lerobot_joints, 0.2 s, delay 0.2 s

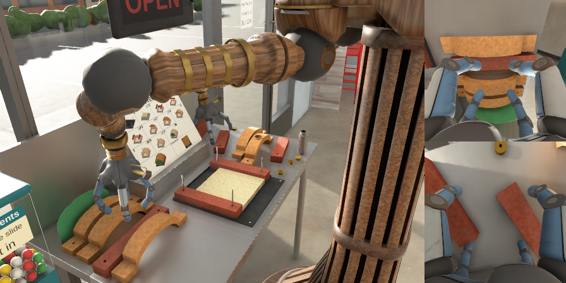R joints 45 66 -98 71 61 -86 -89, 741 -400 48, -8 -23 -97, -51 84 -15, 185, tips 0 -102 179, 102 0 179, 0 102 179, -100 1 179. L joints 69 95 -119 112 83 -61 -1, 566 428 157, 0 0 -100, -71 71 0, 90, tips 0 55 179, 54 0 179, 0 -55 179, -55 1 179. Torso joints 452. Base. Camera -125 1025 787, 47 -77 -43, -86 -50 -4
{"right_j1.pos": 45.1, "right_j2.pos": 66.3, "right_j3.pos": -98.0, "right_j4.pos": 70.7, "right_j5.pos": 60.5, "right_j6.pos": -85.8, "right_j7.pos": -89.1, "right_grip.pos": 95, "right_thumb_x.pos": 0.0, "right_thumb_y.pos": -102.2, "right_thumb_z.pos": 178.9, "right_index_x.pos": 101.8, "right_index_y.pos": 0.2, "right_index_z.pos": 178.8, "right_middle_x.pos": 0.1, "right_middle_y.pos": 102.5, "right_middle_z.pos": 178.9, "right_ring_x.pos": -99.8, "right_ring_y.pos": 0.8, "right_ring_z.pos": 179.2, "left_j1.pos": 69.2, "left_j2.pos": 94.9, "left_j3.pos": -119.5, "left_j4.pos": 112.4, "left_j5.pos": 82.8, "left_j6.pos": -60.7, "left_j7.pos": -1.2, "left_grip.pos": 46, "left_thumb_x.pos": 0.0, "left_thumb_y.pos": 54.6, "left_thumb_z.pos": 178.9, "left_index_x.pos": 54.4, "left_index_y.pos": 0.0, "left_index_z.pos": 178.7, "left_middle_x.pos": -0.1, "left_middle_y.pos": -54.6, "left_middle_z.pos": 179.0, "left_ring_x.pos": -55.4, "left_ring_y.pos": 0.5, "left_ring_z.pos": 179.0, "t1.pos": 451.6, "forward.pos": 0.0, "left.pos": 0.0, "turn_left.pos": 0.0}

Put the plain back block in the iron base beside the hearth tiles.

{"right_j1.pos": 46.4, "right_j2.pos": 68.4, "right_j3.pos": -96.2, "right_j4.pos": 74.8, "right_j5.pos": 61.7, "right_j6.pos": -89.9, "right_j7.pos": -87.3, "right_grip.pos": 95, "right_thumb_x.pos": 0.0, "right_thumb_y.pos": -102.7, "right_thumb_z.pos": 178.9, "right_index_x.pos": 101.9, "right_index_y.pos": 0.2, "right_index_z.pos": 178.8, "right_middle_x.pos": 0.1, "right_middle_y.pos": 102.5, "right_middle_z.pos": 178.9, "right_ring_x.pos": -97.5, "right_ring_y.pos": -4.0, "right_ring_z.pos": 180.1, "left_j1.pos": 69.1, "left_j2.pos": 94.8, "left_j3.pos": -119.5, "left_j4.pos": 112.3, "left_j5.pos": 82.8, "left_j6.pos": -60.7, "left_j7.pos": -1.2, "left_grip.pos": 46, "left_thumb_x.pos": 0.0, "left_thumb_y.pos": 54.5, "left_thumb_z.pos": 178.9, "left_index_x.pos": 54.2, "left_index_y.pos": 0.0, "left_index_z.pos": 178.7, "left_middle_x.pos": 0.3, "left_middle_y.pos": -55.0, "left_middle_z.pos": 178.4, "left_ring_x.pos": -55.3, "left_ring_y.pos": 0.4, "left_ring_z.pos": 179.0, "t1.pos": 451.9, "forward.pos": 0.0, "left.pos": 0.0, "turn_left.pos": 0.0}
